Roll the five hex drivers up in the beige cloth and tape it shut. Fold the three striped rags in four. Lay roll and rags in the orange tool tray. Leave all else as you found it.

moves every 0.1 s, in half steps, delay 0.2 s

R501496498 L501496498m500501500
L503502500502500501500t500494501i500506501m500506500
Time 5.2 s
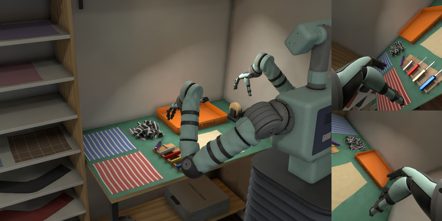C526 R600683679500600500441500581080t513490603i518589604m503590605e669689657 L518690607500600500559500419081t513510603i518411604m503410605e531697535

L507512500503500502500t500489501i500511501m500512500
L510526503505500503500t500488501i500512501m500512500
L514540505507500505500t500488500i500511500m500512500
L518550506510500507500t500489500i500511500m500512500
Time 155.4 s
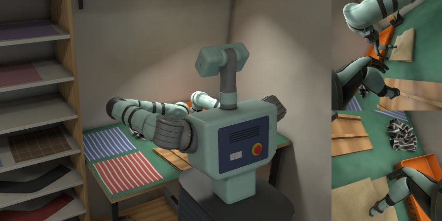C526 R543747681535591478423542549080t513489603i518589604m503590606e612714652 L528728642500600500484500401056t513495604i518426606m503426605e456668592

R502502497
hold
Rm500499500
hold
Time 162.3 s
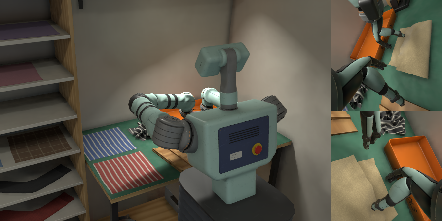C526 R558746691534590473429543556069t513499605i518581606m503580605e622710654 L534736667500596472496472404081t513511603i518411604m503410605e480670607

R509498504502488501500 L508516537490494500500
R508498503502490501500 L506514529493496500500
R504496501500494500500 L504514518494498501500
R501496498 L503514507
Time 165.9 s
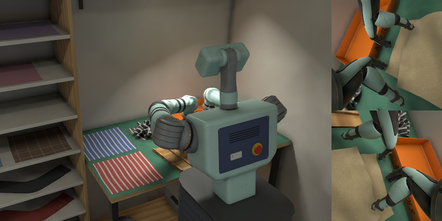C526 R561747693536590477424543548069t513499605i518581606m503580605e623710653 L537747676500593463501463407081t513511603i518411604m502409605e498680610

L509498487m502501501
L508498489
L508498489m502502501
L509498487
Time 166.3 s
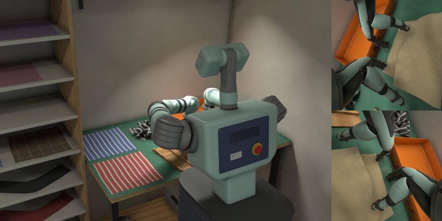C526 R561747693536591477423543548069t513499605i518581606m503580605e623710653 L539747675500593463501463407081t513511603i518411604m503409605e497679610

L508498489
L508498489
L508498489
L508498489
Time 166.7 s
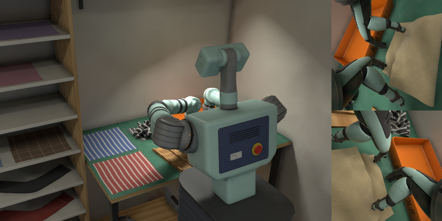C526 R561747693536590477424543548069t513499605i518581606m503580605e623710653 L541747673500593463501463407081t513511603i518411604m504410605e497679610

L508498489m500502500
L508498489
L508498489
L507498490
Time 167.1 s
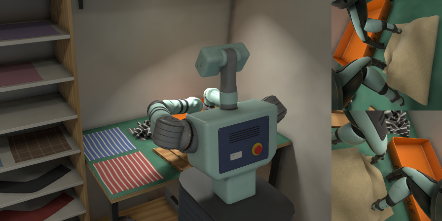C526 R561747693536591477424543548069t513499605i518581606m503580605e623710653 L543747671500593463501463407081t513511603i518411604m504411605e497679610

L505498489
L504498491m500500501
hold
hold
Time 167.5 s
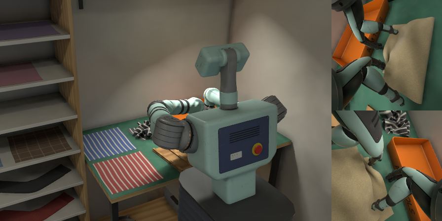C526 R561746693536591477424543548069t513499605i518581606m503580605e623710653 L545747670500593463501463407081t513511603i518411604m504411605e496679610

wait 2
R496496495
R494498491
R495498489 Lm501500500
R496498488
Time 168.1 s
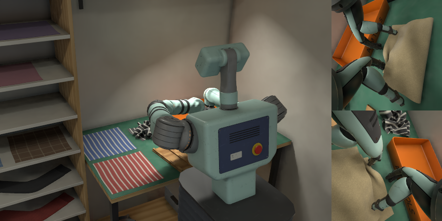C526 R560747693536591477423542548069t513499605i518581606m503580605e623711653 L545747670500593463501463407081t513511603i518411604m503411606e497679610

R498498486
R499498487 Lm501499500
R502498487
R504498488
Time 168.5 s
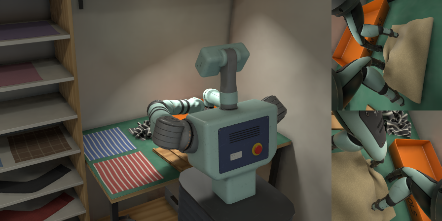C526 R559747690536591477423542548069t513499605i518581606m503580605e624711653 L545747670500593463501463407081t513511603i518411604m503411605e497679610

R505496489
R505496489
R504496488
R505496489
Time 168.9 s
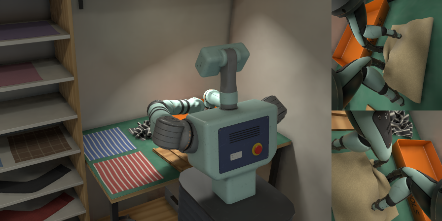C526 R561747688536591477423542548069t513499605i518581606m503580605e626712652 L545747670500593463501463407081t513511603i518411604m503411605e497679610

R505498489
R503496492
R502496494
Lm501499499
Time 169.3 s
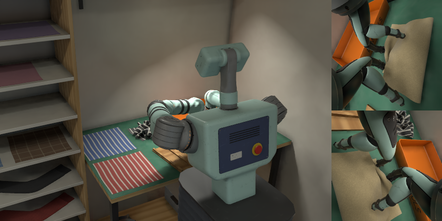C526 R562747686536591477424542548069t513499605i518581606m503580605e627712651 L545747670500593463501463407081t513511603i518411604m503411605e497679610

hold
hold
R500496497
R501494496e495506497
R502492494 Lm500499501
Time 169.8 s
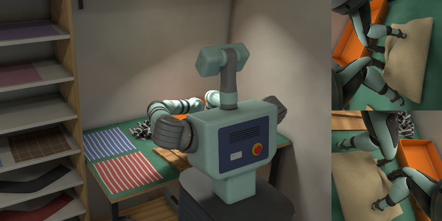C526 R562747686536591477424543548069t513499605i518581606m503580605e627712651 L545747670500593463501463407081t513511603i518411604m504411605e497679610

R502492494
R502490494
R502488494
R502488497
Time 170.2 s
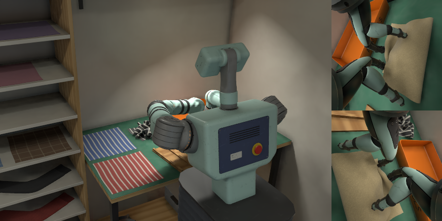C526 R562746685536591477423542548069t513499605i518581606m503580605e628712651 L545747670500593463501463407081t513511603i518411604m503410605e497679610

R502488497
R501486496
R500488497 Lm501498500
R500490497
